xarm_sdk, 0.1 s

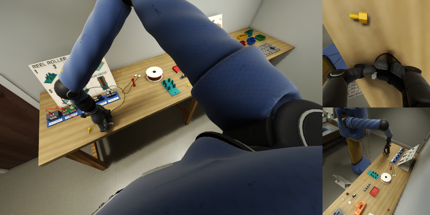R 612 77 855, 4 -9 -99, 92 -39 7, 0, tips 0 -14 159, 15 6 159, -15 12 161. Base. Camera 120 -39 1560, 50 -29 -82, -50 -87 0
arm.set_servo_cartesian([611.8, 76.6, 855.0, 175.8, 4.0, 66.6])
arm.set_gripper_position(0)
arm.move_thumb(0.0, -13.7, 158.6)
arm.move_index(15.2, 6.1, 158.8)
arm.move_middle(-15.2, 11.7, 160.6)
base.move(0.0, 0.0, 0.0)

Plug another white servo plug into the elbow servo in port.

arm.set_servo_cartesian([612.7, 76.6, 852.9, 179.4, 4.1, 65.8])
arm.move_thumb(0.0, -9.2, 156.3)
arm.move_index(15.2, 5.3, 158.3)
arm.move_middle(-15.2, 6.3, 158.1)
